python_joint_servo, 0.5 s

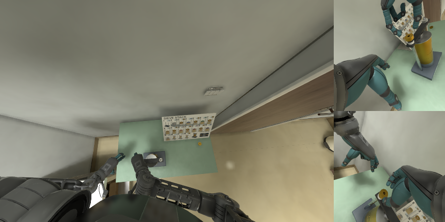R joints 3 11 -88 110 -21 -70 44, 128 166 1093, -1 3 -100, 67 74 1, 35, tips 15 22 124, 23 72 125, 6 72 125, -10 41 66. L joints -48 77 -49 123 -64 -49 118, 74 311 1027, 0 0 -100, -98 18 0, 96, tips 15 12 123, 24 -104 125, 6 -106 126, -10 -40 66. Torso joints 708. Base. Head 14 69. Camera 214 14 1846, 35 9 -93, 25 -97 0
right.servo_j([0.054, 0.187, -1.532, 1.923, -0.361, -1.225, 0.760])
right.gripper.move(0.035)
right.move_thumb(0.015, 0.022, 0.124)
right.move_index(0.023, 0.072, 0.125)
right.move_middle(0.006, 0.072, 0.125)
right.move_ring(-0.010, 0.041, 0.066)
left.servo_j([-0.841, 1.338, -0.858, 2.143, -1.122, -0.852, 2.059])
left.gripper.move(0.096)
left.move_thumb(0.015, 0.012, 0.123)
left.move_index(0.024, -0.104, 0.125)
left.move_middle(0.006, -0.106, 0.126)
left.move_ring(-0.010, -0.040, 0.066)
torso.move(0.708)
base.move(0.000, 0.000, 0.000)
head.move(0.249, 1.200)

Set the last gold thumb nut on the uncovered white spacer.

right.servo_j([0.034, 0.318, -1.384, 1.998, -0.401, -1.249, 0.903])
right.gripper.move(0.041)
right.move_thumb(0.015, 0.019, 0.124)
right.move_index(0.023, 0.075, 0.125)
right.move_middle(0.006, 0.075, 0.125)
left.servo_j([-0.729, 1.214, -0.878, 2.363, -0.840, -0.880, 1.527])
left.gripper.move(0.058)
left.move_thumb(0.015, -0.011, 0.124)
left.move_index(0.024, -0.080, 0.125)
left.move_middle(0.006, -0.082, 0.126)
